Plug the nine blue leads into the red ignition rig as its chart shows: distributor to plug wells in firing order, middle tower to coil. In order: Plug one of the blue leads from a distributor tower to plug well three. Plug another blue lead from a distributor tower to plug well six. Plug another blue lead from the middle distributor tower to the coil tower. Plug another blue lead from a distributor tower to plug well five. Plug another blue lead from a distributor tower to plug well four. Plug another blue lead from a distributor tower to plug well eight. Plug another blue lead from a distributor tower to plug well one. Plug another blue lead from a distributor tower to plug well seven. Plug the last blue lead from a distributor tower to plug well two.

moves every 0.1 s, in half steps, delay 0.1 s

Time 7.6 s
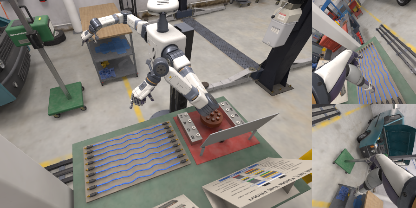C547 R352670589484586548405500468072t515488623i516606624m506544575r490540567l479539559e433637642 L482655395500600500590500543072t515512623i516394624m506456575r490460567l479461559e563662395

B512498552
B513498557
B515498561
B516497566
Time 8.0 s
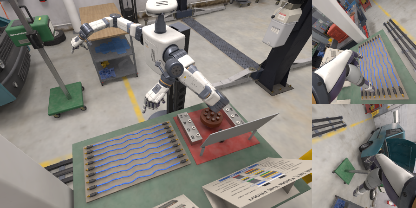C547 R339670560477587544411500454072t515488623i516606624m506544575r490540567l479539559e412637626 L498655388500600500583500556072t515512623i516394624m506456575r490460567l479461559e578662401

B517495570
B518494573
B520492577
B520490580
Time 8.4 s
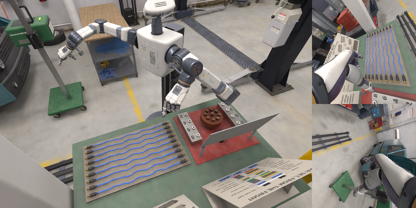C547 R329670518468586538423500436072t515488623i516606624m506544575r490540567l479539559e387637599 L521655385500600500569500573072t515512623i516394624m506456575r490460567l479461559e596662414

B521489582
R500500500 B521488584
R500500500500500500500 B520486584
B519485585
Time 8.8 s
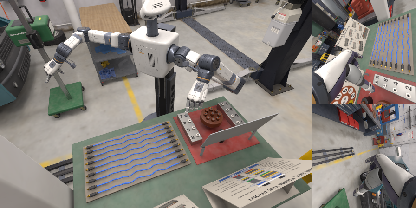C547 R326670470459586529441500419072t515488623i516606624m506544575r490540567l479539559e363637563 L545656388500600500548500587072t515512623i516394624m506456575r490460567l479461559e611662434

B518483585
B517482586
B516481584
B514481582
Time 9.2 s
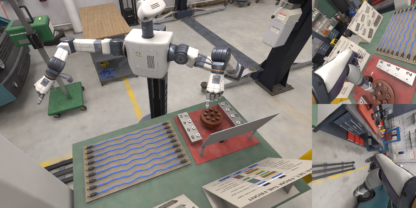C547 R335670424453587518464500407072t515488623i516606624m506544575r490540567l479539559e347637523 L568655401500600500525500597072t515512623i516394624m506456575r490460567l479461559e619662462

B513481580
B511481579
B509481576
B507482572
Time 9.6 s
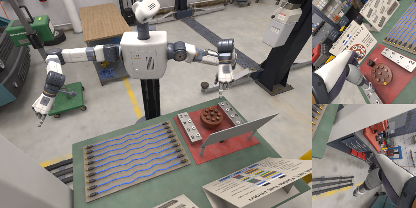C547 R353670386450587506487500401072t515488623i516606624m506544575r490540567l479539559e341637484 L584656419500600500501500600072t515512623i516394624m506456575r490460567l479461559e619662491

B506483569
B505484565
B503485560
B502487555
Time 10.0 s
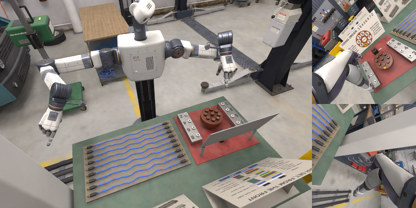C547 R374670360450586496508500400072t515488623i516606624m506544575r490540567l479539559e343637453 L594656439500600500480500598072t515512623i516394624m506456575r490460567l479461559e614662517

B502489550
B501490545
B500491539
B500493533
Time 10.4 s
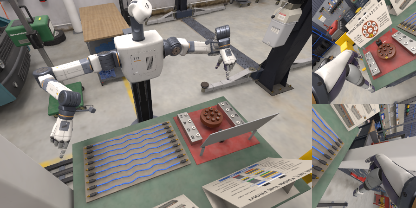C547 R392670346451586489522500402072t515488623i516606624m506544575r490540567l479539559e348637432 L598656456500600500466500594072t515512623i516394624m506456575r490460567l479461559e606662537

B500494526
B500496519
B500497513
B500499507
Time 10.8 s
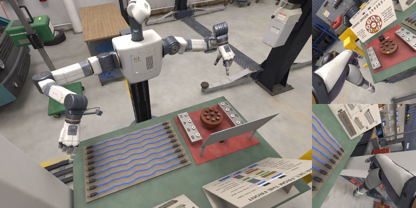C547 R402670340452586485529500404072t515488623i516606624m506544575r490540567l479539559e352637421 L600655465500600500460500591072t515512623i516394624m506456575r490460567l479461559e601662547

hold
hold
hold
R500494500 L500494500
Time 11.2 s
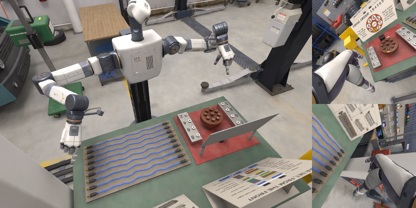C547 R403670339452586485530500405072t515488623i516606624m506544575r490540567l479539559e353637419 L600656466500600500459500591072t515512623i516394624m506456575r490460567l479461559e600662549

R500480500e500482500 L500480500e500480500
R500462500e500462500 L500462500e500464500
R500452500e500452500 L500452500e500452500
R500452500e500454500 L500454500e500454500
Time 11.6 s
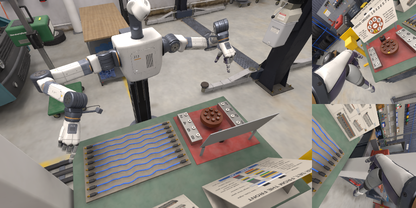C547 R403665339452586485530500405072t515488623i516606624m506544575r490540567l479539559e353634419 L600650466500600500459500591072t515512623i516394624m506456575r490460567l479461559e601658549

R500462500e500456500 L500462500e498462500
R500478500e500470500 L500478500e498478500
L500492500
hold
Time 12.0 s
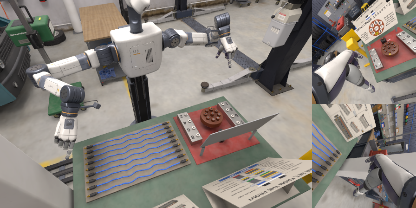C547 R403658339452586485530500405072t515488623i516606624m506544575r490540567l479539559e353625419 L600644466500600500459500591072t515512623i516394624m506456575r490460567l479461559e600650549

hold
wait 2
L500500500
L501502498500500502500
L501508496499498504500
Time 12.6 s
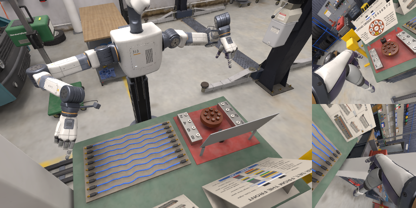C547 R403658339452587485530500405072t515488623i516606624m506544575r490540567l479539559e353625420 L600644466500600500459500591072t515512623i516394624m506456575r490460567l479461559e600650549

L503512495500496506500e499516494
L504518493499496511500e497524488
L505522486499496513500e498526486
L504530483498494515500e496530485
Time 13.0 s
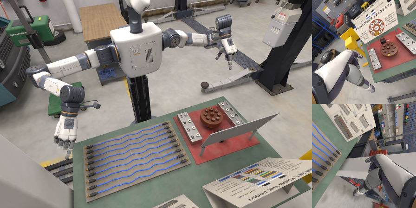C547 R403658339452587485530500405072t515488623i516606624m506544575r490540567l479539559e353625420 L600646464494600499457498590072t515512623i516394624m506456575r490460567l479461559e600653548

L500534477498494517500e496534483
L499536471499494521500e496538470
L495540464500496523500e496542462
L489544457500496523500e495544456
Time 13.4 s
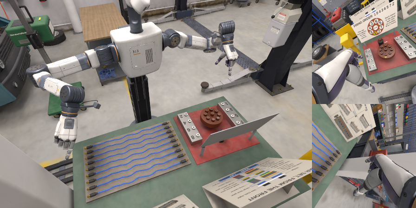C547 R403658339452586485530500405072t515488623i516606624m506544575r490540567l479539559e353625419 L600653459481598498454493588072t515512623i516394624m506456575r490460567l479461559e599659544

L483548449500498523500e492546453
L474548440502498524500e492546446
L464548433502502524500e491542434
L454544425504504524500e491540426
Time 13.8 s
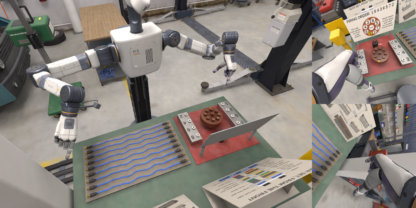C547 R403658339452586485530500405072t515488623i516606624m506544575r490540567l479539559e353625419 L595663449465594498454484588072t515512623i516394624m506456575r490460567l479461559e598668534

L443542415505506521500e491534416
L432538410507508519500e489528408
L422532406508510515500
L412524407509512512500
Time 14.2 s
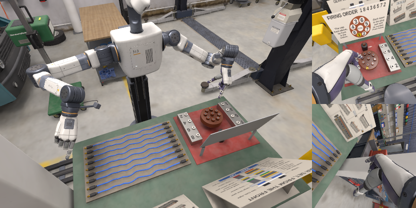C547 R403658339452586485530500405072t515488623i516606624m506544575r490540567l479539559e353625419 L582671431451587505462474589072t515512623i516394624m506456575r490460567l479461559e597675517

L402518407510514506500e483502393
L394512409509516502500e480490391
L389508413509518496500e479478392
L387504420510518489500e474468391
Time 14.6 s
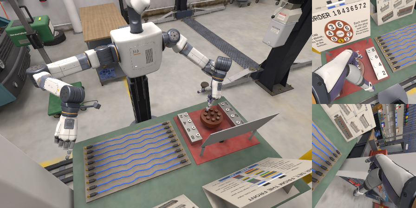C547 R403658339452586485530500405072t515488623i516606624m506544575r490540567l479539559e353625419 L562674413449584517473466590072t515512623i516394624m506456575r490460567l479461559e593676495

L385502428508518483500e470460392
L389500438507516480500e470452398
L395498444506514476500e467444403
L403498453505512470500e462436409
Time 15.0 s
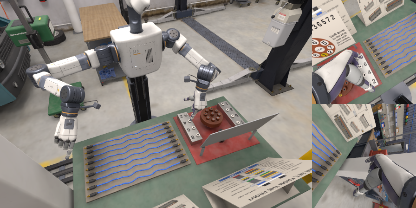C547 R403658339452586485530500405072t515488623i516606624m506544575r490540567l479539559e353625419 L540675399463588528480462591072t515512623i516394624m506456575r490460567l479461559e587668473

L413500458502512467500e460430415
L425500464501510463500e458426424
L438500468498506461500e458426434
L451498471494504460500e457428443
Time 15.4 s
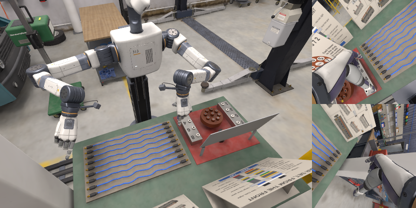C547 R403658339452586485530500405072t515488623i516606624m506544575r490540567l479539559e353625419 L524675390488594533478465591072t515512623i516394624m506456575r490460567l479461559e579654455

L462498473492504461500e457430451
L473496474492504461500e459428459
L481494476490502461500e458434465
L488492478489500466500e464438474
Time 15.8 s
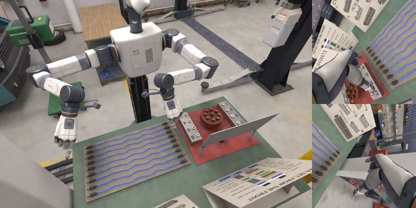C547 R403658339452586485530500405072t515488623i516606624m506544575r490540567l479539559e353625419 L518675385516595528472477593072t515512623i516394624m506456575r490460567l479461559e570639444

L495490479488500468500e465444478
L499490480489498472500e466452482
L503488481489498474500e470454487
L504488484492498477500e475466490
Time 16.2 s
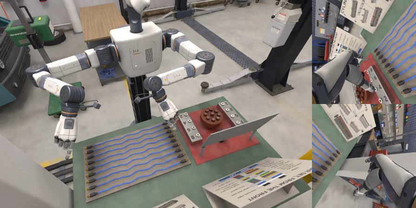C547 R403658339452586485530500405072t515488623i516606624m506544575r490540567l479539559e353625420 L517673380536591521468491594072t515512623i516394624m506456575r490460567l479461559e563628439

L505488488493500481500e480472493
L504490491495500487500e486478495
L503496495496500493500e491484498
L501496498497500497500e496492499
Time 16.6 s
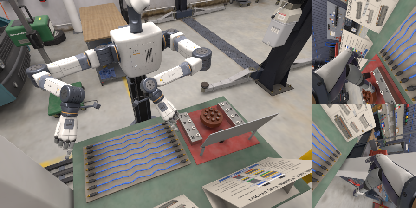C547 R403658339452587485530500405072t515488623i516606624m506544575r490540567l479539559e353625420 L519671378546587517467499594072t515512623i516394624m506456575r490460567l479461559e559621438

hold
hold
hold
R504514493t500511501i500489501 L504510493t500489501i500511501
R510528483 L508520483
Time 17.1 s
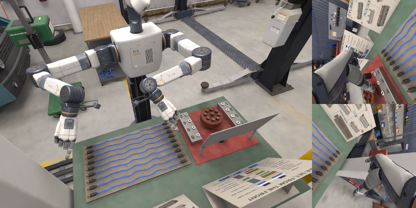C547 R403658339452587485530500405072t515488623i516605624m506544575r490540567l479539559e353625420 L519670377547587516467500594072t515512623i516395624m506456575r490460567l479461559e558620438

R516546473t500514501i500486501 L514534474t500486501i500514501
R522560463t500512500i500487500 L520544464t500488500i500513500
R526574456t500513500i500486500 L524552457t500487500i500514500
R529580453500498500500t500513500i500488500 L524558450t500487500i500512500
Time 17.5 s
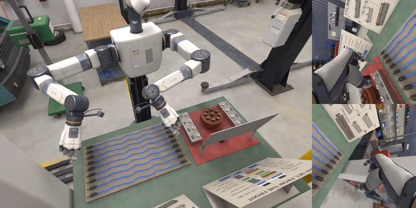C547 R407669333452586485530500405045t515505624i516586625m506544575r490540567l479539559e356626416 L522677371547587517467500594045t515495624i516414625m506456575r490460567l479461559e557624437

R529582451t500512500i500488500 L524562448t500488500i500512500
R528582449t500510500i500488500 L522564449t500490500i500512500
R528584449500498498500t500509500i500488500 L520566447t500491500i500512500e473550492
R528584449t500509500i500490500 L520566447t500491500i500510500e472562497
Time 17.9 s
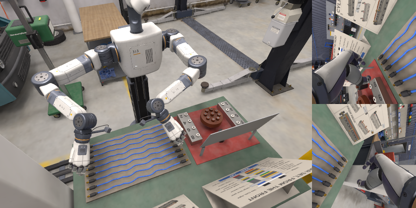C547 R413685323452586485531500405023t515519624i516571625m506544575r490540567l479539559e364629407 L527690361547586517467500594024t515481624i516429625m506456575r490460567l479461559e554632436

R526580450t500510500i499495500 L516566450t500490500i499505500e464574497
R525576452498498500500t500503499i500495499r500500499 L515564455t500497499i500505499r500500499e464572503
R522568457t501517495i502481494m500500497r500500497l500501498 L513556462t501483495i502519494m500500497r500500497l500499498
R518560464t500505499i500495499m500500499r500500499l500501500 L510548468t500495499i500505499m500500499r500500499l500499500
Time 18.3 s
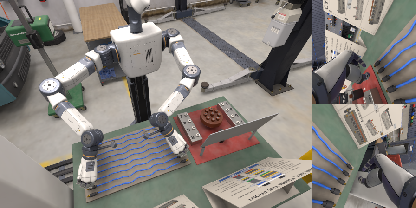C547 R418702313452587485532501405010t515528624i515563625m506544574r490540566l479539559e374634399 L530703351547587517467499594010t515472624i515437625m506456574r490460566l479461559e547645435

R513546472t501516496i502487496m500500498r500501498l500500499e534514481 L506536476t501484495i502513495m500500498r500500498l500500499
R509534479t499494502i498511503m500500502r500500501l500500501 L504528483t499506502i498489503m500500502r500500501l500500501
R507516488 L501516489
Lt499509503
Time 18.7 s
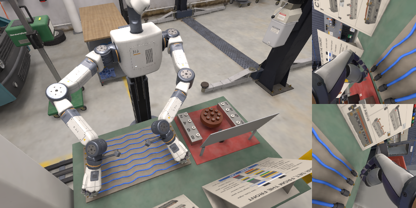C547 R420710308452586484532500405000t515537622i516556624m506544574r490540565l479539559e382637395 L532711347547587517467500594000t515463622i516444623m506456574r490460565l478461559e539650434

Rt500496501
hold
hold
hold
Le499518504
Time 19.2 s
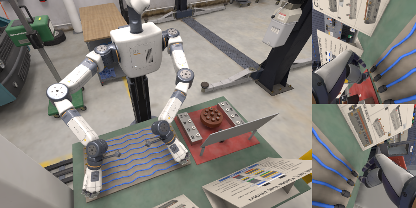C547 R421711308452586484532500405008t515530624i515563625m506544575r490540566l478540559e382638394 L532711347547587517467500594009t515470624i515437625m506456575r490460566l478460559e539650434

Le496532509
Le494536510
Le492530508
R500502500 L498500500e490530509
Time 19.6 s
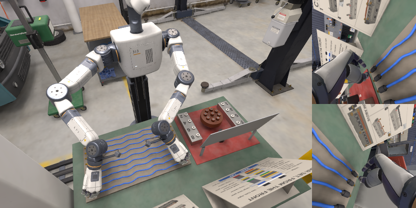C547 R421711308453587484532500405008t515530624i515563625m506544575r490540566l478540559e382638394 L532711346547587517467500594009t515470624i515437625m506456575r490460566l478460559e538655435

Le490524509
hold
hold
hold
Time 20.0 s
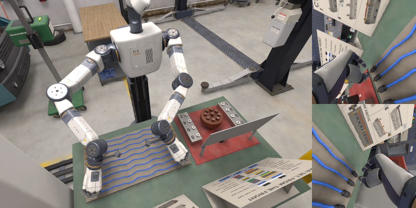C547 R421711308453587484532500405008t515530624i515563625m506544575r490540566l478540559e382638394 L532711347547587517467500594009t515470624i515437625m506456575r490460566l478460559e536660437

R500514500500498500500t500498500i500503500 L500514498t501502500i500497500
R500528502 L498528499e491498498
R500536502502498500500 L498538499t500501500e491494496
R500536500 L498536499e491494496
